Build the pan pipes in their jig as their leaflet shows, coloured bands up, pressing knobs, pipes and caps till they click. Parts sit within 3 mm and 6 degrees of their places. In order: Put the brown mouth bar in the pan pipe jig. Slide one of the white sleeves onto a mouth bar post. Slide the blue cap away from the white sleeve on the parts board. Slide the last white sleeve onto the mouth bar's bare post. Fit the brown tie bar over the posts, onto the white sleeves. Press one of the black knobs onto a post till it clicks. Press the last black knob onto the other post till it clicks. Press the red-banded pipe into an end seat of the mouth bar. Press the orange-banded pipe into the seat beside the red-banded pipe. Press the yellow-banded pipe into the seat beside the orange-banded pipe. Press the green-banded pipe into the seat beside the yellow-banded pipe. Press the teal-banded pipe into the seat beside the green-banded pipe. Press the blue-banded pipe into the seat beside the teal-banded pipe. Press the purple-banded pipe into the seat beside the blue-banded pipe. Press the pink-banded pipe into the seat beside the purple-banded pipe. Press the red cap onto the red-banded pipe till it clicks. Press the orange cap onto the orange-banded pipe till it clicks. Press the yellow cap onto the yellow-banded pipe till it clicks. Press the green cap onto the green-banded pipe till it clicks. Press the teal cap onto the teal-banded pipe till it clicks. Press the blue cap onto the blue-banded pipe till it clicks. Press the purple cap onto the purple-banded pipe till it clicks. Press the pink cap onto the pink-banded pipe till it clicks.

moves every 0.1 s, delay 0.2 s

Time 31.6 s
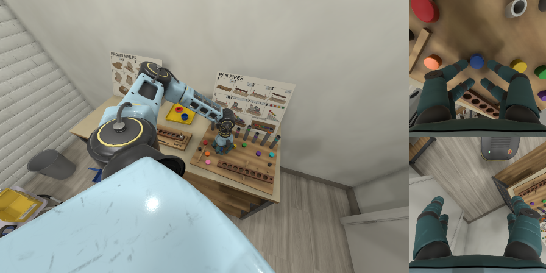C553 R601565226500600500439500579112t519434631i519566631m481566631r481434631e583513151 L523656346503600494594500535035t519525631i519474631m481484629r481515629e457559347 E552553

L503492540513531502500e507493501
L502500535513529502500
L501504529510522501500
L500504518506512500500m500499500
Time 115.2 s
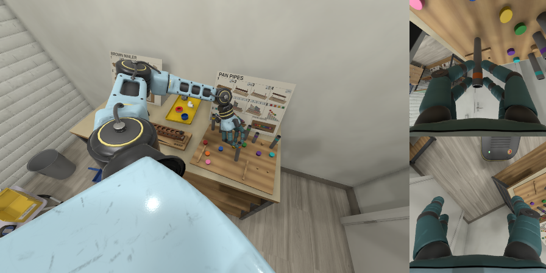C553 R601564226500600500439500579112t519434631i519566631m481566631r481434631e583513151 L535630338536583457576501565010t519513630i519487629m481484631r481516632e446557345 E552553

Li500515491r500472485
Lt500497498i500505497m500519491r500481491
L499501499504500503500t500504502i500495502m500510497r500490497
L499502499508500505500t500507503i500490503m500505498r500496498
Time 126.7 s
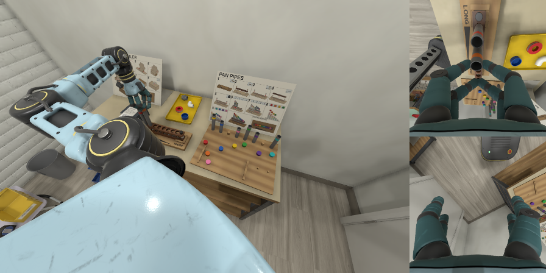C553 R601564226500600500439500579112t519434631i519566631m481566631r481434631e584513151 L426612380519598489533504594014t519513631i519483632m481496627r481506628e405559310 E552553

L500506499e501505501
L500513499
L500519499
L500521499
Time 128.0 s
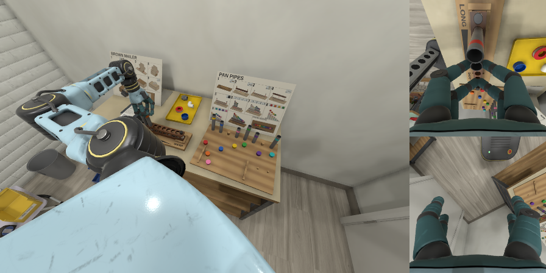C553 R601564226500600500439500579112t519434631i519566631m481566631r481434631e584513151 L426623380519598489533504594014t519513631i519483632m481495627r481506628e406561310 E552553

Lt500502500i500498500m500498500r500502500
Lt500504500i500496500m500496500r500504500
Lt500507500i500494499m500490501r500508501
L500500499t500508500m500488502r500510502
Lt500505500i500499499m500489502r500509502
Lt500501500m500492502r500507502
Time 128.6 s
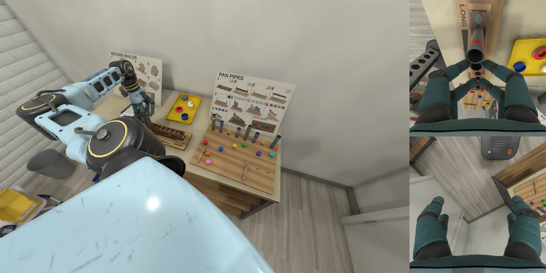C553 R601564226500600500439500579112t519434631i519566631m481566631r481434631e584513151 L426623380519598489533504594023t519517631i519479632m481491628r481511628e406561310 E552553

L500499499500498500500
L499499499500494500500i500502500m500497501r500503501
L499498499500491500500
L499498498500490500500i500501500
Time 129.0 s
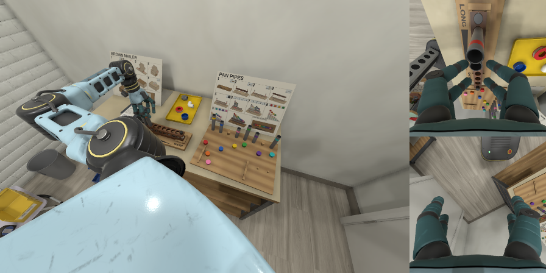C553 R601564226500600500439500579112t519434631i519566631m481566631r481434631e584513151 L427623380519598489532504595028t519521631i519477631m481480630r481520631e406561310 E552553

L499498498500492500500e499505497
L499499499500495500500
L500499499
hold
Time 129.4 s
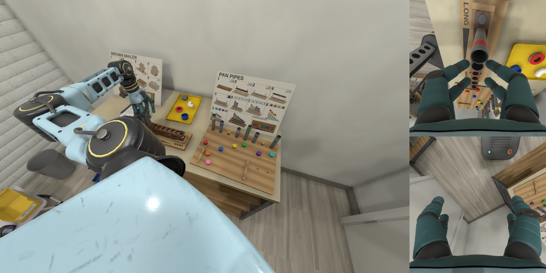C553 R601564226500600500439500579112t519434631i519566631m481566631r481434631e584513151 L426623380520598491522504598027t519521631i519478631m481479631r481521631e405562309 E552553

hold
Lt500494500i500506500m500505500r500494500
Lt500497499i500505499m500504499r500495499
Lt500487495i500520492m500520492r500480492
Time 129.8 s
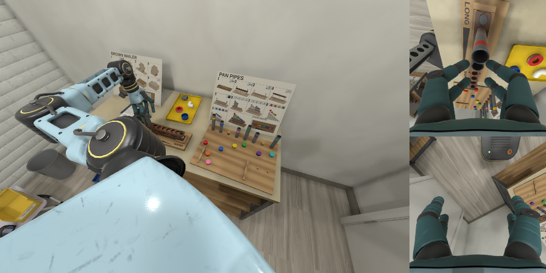C553 R601564226500600500439500579112t519434631i519566631m481566631r481434631e584513151 L426623380520598492521504598025t519520631i519479631m481480631r481520631e405562309 E552553

Lt500496500i500505500m500504500r500495500
Lt500502501i500498501m500501502
Lt500503501m500497504r500503504
Lt500494498i500510497m500505499r500495499
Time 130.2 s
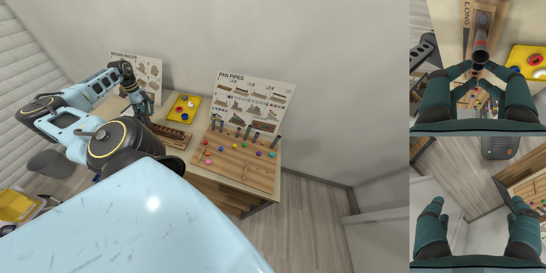C553 R601564226500600500439500579112t519434631i519566631m481566631r481434631e584513151 L426623380520598492521504598017t519516630i519483631m481490628r481509628e405562309 E552553

Lt500481492i500528486m500524487r500476487
Lt500471484i500541472m500537472r500463472
Lt500470482i500543468m500534471r500466471
Lt500471483m500533473
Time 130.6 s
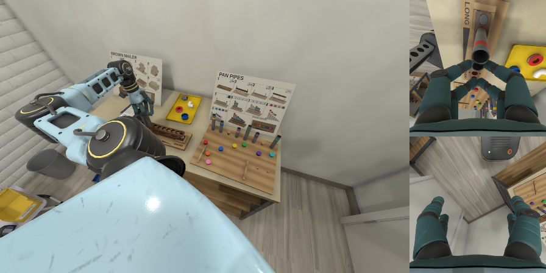C553 R601564226500600500439500579112t519434631i519566631m481566631r481434631e584513151 L426623380520598492521504598014t519515630i519485630m481494628r481505628e405562309 E552553

hold
Li500543467
hold
L500500499
L500502499
L500505499
L501508498
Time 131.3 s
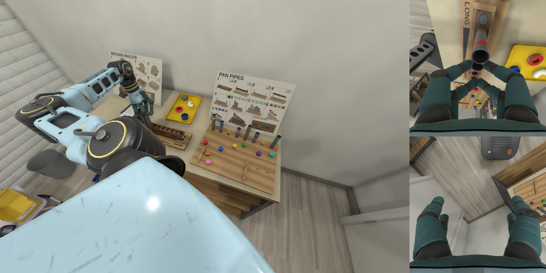C553 R601564226500600500439500579112t519434631i519566631m481566631r481434631e584513151 L426623380520598491521504598013t519514629i519485630m481495627r481504627e405562309 E552553

L501512498
hold
hold
hold
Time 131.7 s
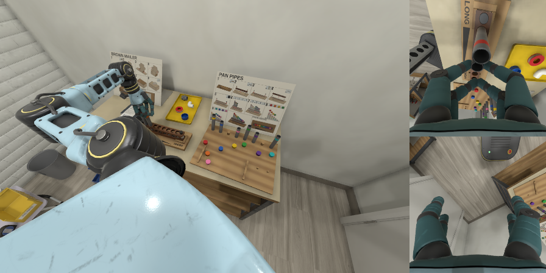C553 R601564226500600500439500579112t519434631i519566631m481566631r481434631e584513152 L426624380520598492521504598013t519514629i519485630m481495627r481504627e405562310 E552553

L498505501t500478489i500535479m500526482r500473481
L498500500t500492497i500513495m500510495r500490495
L498499500t500501500i500499500m500499500r500501500
L499498500t500503500i500497500m500497500r500503500
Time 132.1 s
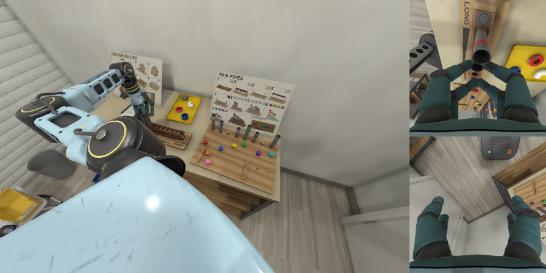C553 R601564226500600500439500579112t519434631i519566631m481566631r481434631e584513152 L426624380519598492521504598013t519515629i519485630m481495627r481505628e405562310 E552553

L499497499t500504500i500495500m500495500r500505500
L500495498t500510501i500491500m500487502r500514502
L500486498t500510501m500486502r500515502
L502477499t500505501i500495500m500487502r500513502
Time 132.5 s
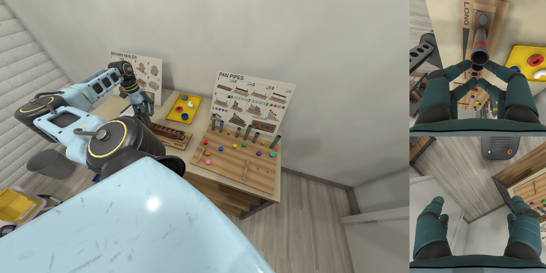C553 R601564226500600500439500579112t519434631i519566631m481566631r481434631e584513151 L426623380520598491521504598020t519518629i519482630m481492628r481508628e405561309 E552553

L512473500m500492502r500508502
L526474501t500499501m500495501r500505501e502498504
L545482502500499500500e505499510
L562490503501498500500e509499518
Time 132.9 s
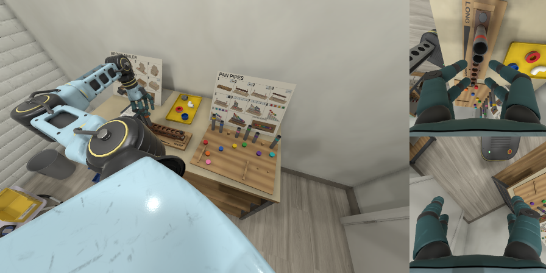C553 R601564226500600500439500579112t519434631i519566631m481566631r481434631e584513151 L427617380520598492521504598035t519526630i519475631m481478630r481522630e405560309 E552553

L572498504e513498524
L576503504501498499500e516496527
L577508504501498499500e521495532
L577510503502497499500
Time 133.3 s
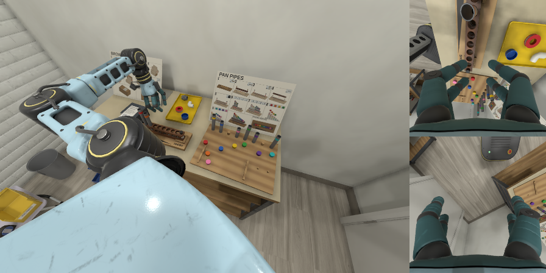C553 R601564226500600500439500579112t519434631i519566631m481566631r481434631e584513151 L447612381519598493519503598034t519525631i519475631m481475631r481525631e408559314 E552553

L577512503
L576513503502497499500
L576514504
L575514503502498499500
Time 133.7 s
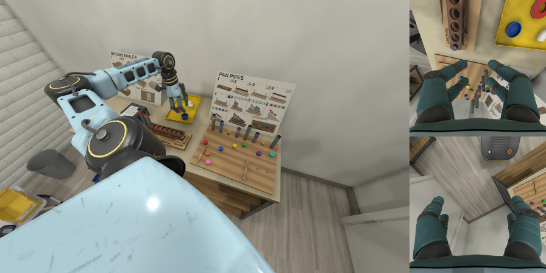C553 R601564226500600500439500579112t519434631i519566631m481566631r481434631e584513151 L474616383519598495516502599034t519525631i519475631m481475631r481525631e416557326 E552553

L573514503
L568513503
L554509503501499498500
L538506501
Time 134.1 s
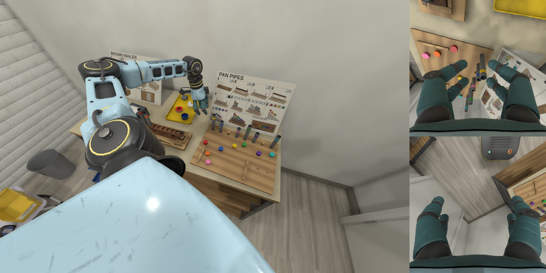C553 R601564226500600500439500579112t519434631i519566631m481566631r481434631e584513151 L500621384519598496514501599034t519525631i519475631m481475631r481525631e431553338 E552553

L520503500
hold
hold
hold
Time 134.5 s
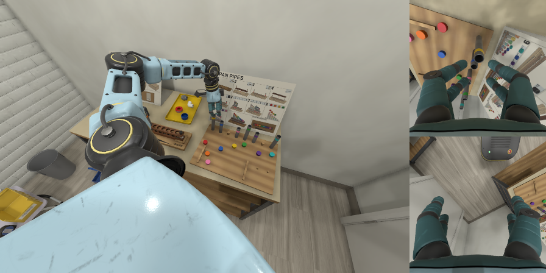C553 R601564226500600500439500579112t519434631i519566631m481566631r481434631e583513151 L516624385521598497513501599034t519525631i519475631m481475631r481525631e443551344 E552553

hold
hold
hold
hold
L499499500
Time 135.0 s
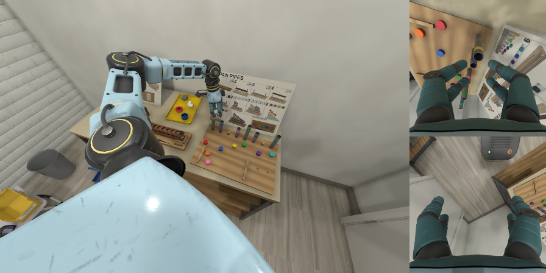C553 R601564226500600500439500579112t519434631i519566631m481566631r481434631e583513151 L516624385521598497513500599034t519525631i519475631m481475631r481525631e443551344 E552553

hold
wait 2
L500509499t500496500i500504500m500503500r500497500
L501518498501500501500t500493498i500509498m500509498r500490498e507500503
L500520498t500497500i500503500m500503500r500497500e508501504
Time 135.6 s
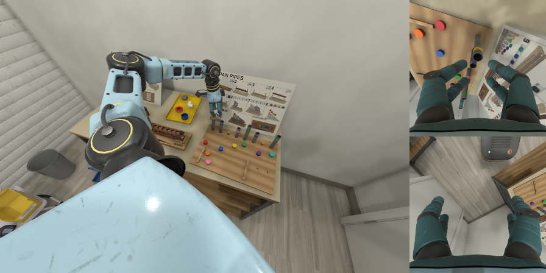C553 R601564226500600500439500579112t519434631i519566631m481566631r481434631e583513151 L516624386521598497513500599034t519525631i519475631m481475631r481525631e444551344 E552553

L500515498t500492498i500511497m500511497r500488497e506500503
L499508499t500502501i500498501m500498501r500502501
Lt500502501
L499500499t500504501i500495502
